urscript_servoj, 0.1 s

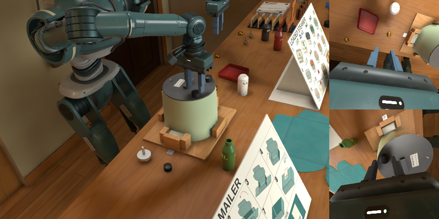R joints 115 20 -117 87 -65 75 158, 494 -83 212, 0 0 -100, -98 18 0, 38. L joints 106 58 -94 108 -79 97 -130, 426 268 256, -1 1 -100, 0 -100 -1, 30. Torso joints 393. Base. Camera 882 -836 761, -45 66 -60, 86 50 -10
servoj([1.9985, 0.3568, -2.0432, 1.5200, -1.1364, 1.3011, 2.7605]) # right
rq_move(166) # right
servoj([1.8475, 1.0195, -1.6331, 1.8882, -1.3751, 1.7015, -2.2654]) # left
rq_move(184) # left
set_torso([0.393])
set_base([0.000, 0.000, 0.0000])

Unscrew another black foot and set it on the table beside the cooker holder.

servoj([1.9787, 0.3482, -2.0683, 1.5240, -1.1492, 1.2626, 2.8618]) # right
set_base([0.000, 0.000, 0.0001])
